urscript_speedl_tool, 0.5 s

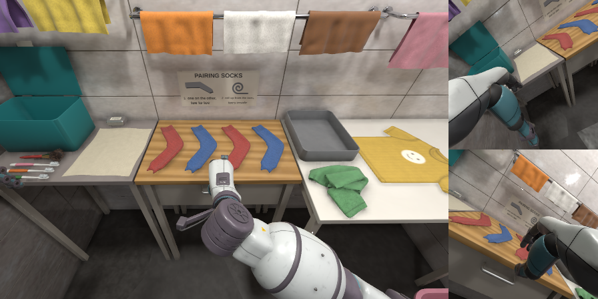R -15 502 415, 0 83 56, 1 -56 83, 45, tips 22 25 153, 30 90 155, 6 90 154. L -583 443 281, 0 100 0, 0 0 -100, 119, tips 21 14 152, 30 -130 154, 6 -130 154. Base. Head 0 42. Camera 1417, 0 67 74, 100 0 0

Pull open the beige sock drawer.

speedl(in_tool([-0.001, -0.053, 0.067, -0.49, 0.00, 0.00]), a=5) # right
rq_move(167) # right
set_thumb([0.000, -0.001, 0.001]) # right
set_index([0.000, 0.002, 0.000]) # right
set_middle([0.000, -0.002, -0.001]) # right
speedl(in_tool([0.000, 0.000, 0.000, 0.00, 0.00, 0.00]), a=5) # left
rq_move(0) # left
set_thumb([0.000, 0.000, 0.000]) # left
set_index([0.000, 0.000, 0.000]) # left
set_middle([0.000, 0.000, 0.000]) # left
set_base([0.000, 0.000, 0.000])
set_head([0.00, 0.00])
